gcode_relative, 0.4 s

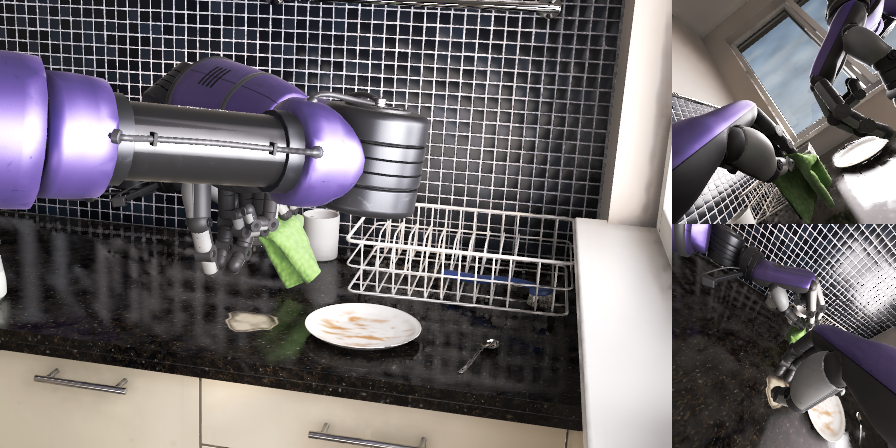R 627 205 112, 0 0 -100, 84 54 0, 24, tips 26 56 217, 41 107 219, 11 107 219, -17 70 116, -38 69 104. L 808 320 153, 53 -63 -56, -36 43 -83, 0, tips 24 -67 217, 43 -90 220, 10 -93 220, -18 -75 98, -39 -73 89. Camera -12 -1170 614, 52 81 -27, 85 -53 4

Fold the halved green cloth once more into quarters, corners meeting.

T1 G91 G1 X0.0 Y0.0 Z0.0 A0.0 B0.0 C0.0 S25.0
T2 G91 G1 X-11.3 Y11.9 Z-13.1
